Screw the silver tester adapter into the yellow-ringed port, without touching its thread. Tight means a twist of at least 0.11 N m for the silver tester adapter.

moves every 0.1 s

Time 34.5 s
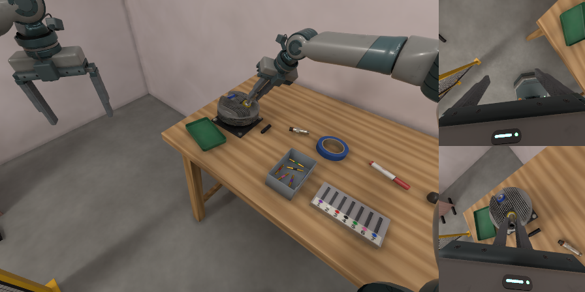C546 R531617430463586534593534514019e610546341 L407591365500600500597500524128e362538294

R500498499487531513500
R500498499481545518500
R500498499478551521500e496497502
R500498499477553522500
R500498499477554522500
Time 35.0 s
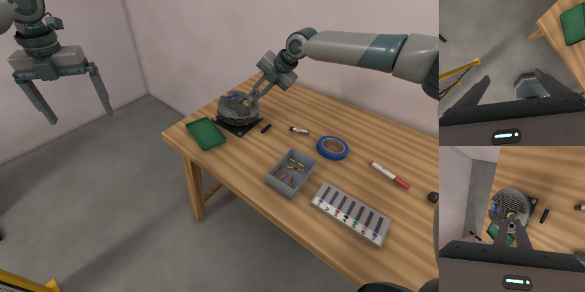C546 R531616430463586534569550448019e609544341 L407590365500600500597500524128e362537294

R500498499477554522500
R500498499478554522500e497498502
R500498499478553522500
R500499499478553522500e497495501
R501499499478554522500
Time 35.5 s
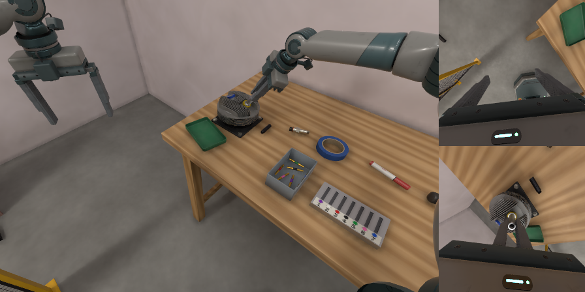C546 R531617430464587534488532406019e609543341 L407591365500600500597500524128e362537294

R501499499478554522500
R501499498478554522500
R500499498478554522500e498498501
R500499498479554522500
R500499498479554522500e498496501
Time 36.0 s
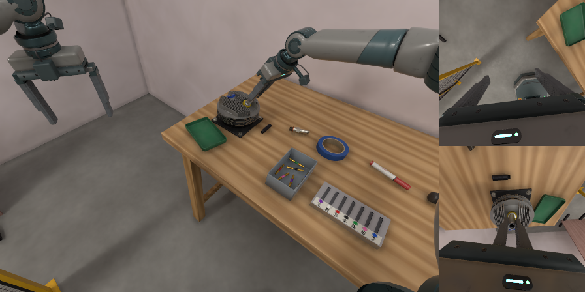C546 R531617430463587534417486446019e608541341 L407591365500600500597500524128e362537294

R500499498478554522500
R500499498478554521500e495494502
R500499498478554521500
R500499498478554521500e495495502
R500499498478554521500e495495502
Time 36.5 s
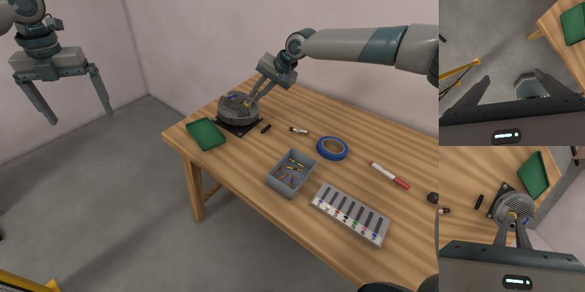C546 R531617430463587534419453533019e608539341 L407591365500600500597500524128e362538294

R500499498478554521500
R500498498478553521500e494492502
R500498498478554521500
R500498498478554521500
R500498498478554522500e494492502
